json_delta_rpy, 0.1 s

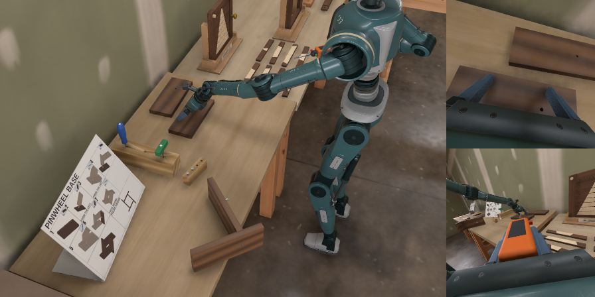R 211 -235 977, 72 69 -1, 69 -72 0, 42. L 707 242 838, 63 1 -77, 2 -100 1, 110. Base. Camera -122 1676 2240, 29 -64 -71, -92 -39 -2

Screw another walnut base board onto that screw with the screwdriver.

{"right": {"grip": 0.29}, "left": {"position": {"x": -0.1, "y": -0.1, "z": -4.1}}}
